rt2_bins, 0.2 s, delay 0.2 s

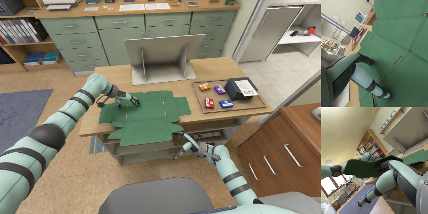R 288 -80 936, -20 98 1, 96 19 21, 81, tips 13 -11 103, 18 88 104, 3 90 105. L 560 94 873, 10 -2 -100, 1 100 -2, 81, tips 13 10 103, 18 -89 104, 3 -91 105. Base. Head -8 50. Camera 88 -11 1452, 60 -9 -79, -14 -99 1

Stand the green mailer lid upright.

0 150 135 147 104 122 117 0 128 128 128 127 128 128 128 128 128 128 128 128 128 128 128 26 128 128 127 128 128 128 128 128 128 128 128 128 128 128
